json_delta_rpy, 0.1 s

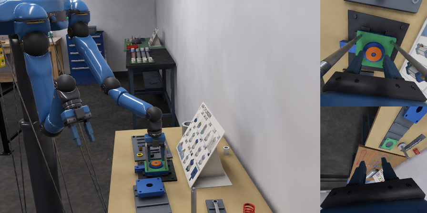R 383 -471 332, 40 -33 -86, 64 77 0, 43. L 550 -84 76, 0 0 -100, 95 30 0, 55. Base. Camera 903 -1527 843, -21 92 -32, 98 21 -3

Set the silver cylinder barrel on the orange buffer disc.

{"left": {"position": {"x": 0.2, "y": -0.1, "z": 22.4}}}
